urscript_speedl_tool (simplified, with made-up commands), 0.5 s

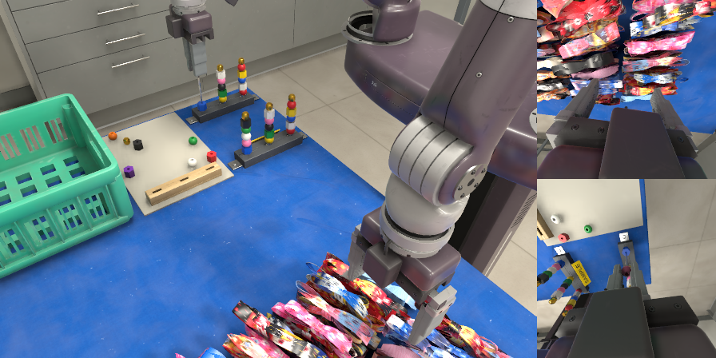R -152 437 822, 0 100 0, -56 0 83, 17. L 147 459 279, 0 100 0, -56 0 83, 94. Base. Camera 566, 0 68 73, 100 0 0

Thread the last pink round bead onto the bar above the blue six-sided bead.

right: speedl(in_tool([0.001, 0.000, 0.093, 0.00, 0.00, 0.00]), a=5)
right: rq_move(255)
left: speedl(in_tool([0.000, 0.000, 0.000, 0.00, 0.00, 0.00]), a=5)
left: rq_move(0)
set_base([0.000, 0.000, 0.000])
